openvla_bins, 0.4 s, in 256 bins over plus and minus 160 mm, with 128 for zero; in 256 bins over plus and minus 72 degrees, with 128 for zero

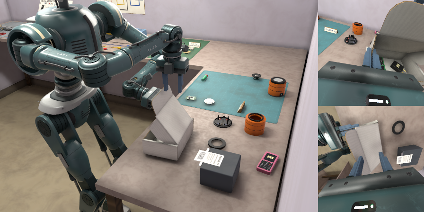R 53 -66 1115, 5 87 49, 92 15 -36, 46. L 55 -2 1255, 90 36 -26, -41 46 -79, 2. Base. Camera 738, -5 -87 -49

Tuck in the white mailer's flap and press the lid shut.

115 145 144 128 126 127 106 127 129 126 130 128 127 0 128 128 128
